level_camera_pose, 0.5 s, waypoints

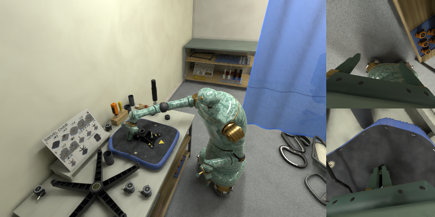R -332 1019 1066, -31 91 -27, -72 -4 69, 10. L 270 1317 880, -5 99 15, -29 -15 95, 110. Base. Camera 1745, -3 57 82, 100 5 0
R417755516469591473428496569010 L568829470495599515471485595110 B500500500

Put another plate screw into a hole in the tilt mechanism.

R417755516468591473428496570025 L568829470495599514471485595110
